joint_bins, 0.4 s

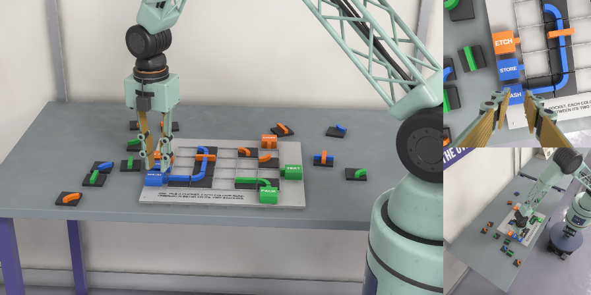R joints 33 44 107 -1 29 75, 651 -415 76, -2 0 -100, -96 29 1, 31. Torso joints 164. Base. Camera 355 1166 926, 7 -89 -45, -100 -8 0

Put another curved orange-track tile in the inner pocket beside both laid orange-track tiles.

106 137 103 127 143 193 45 128 128 128 128
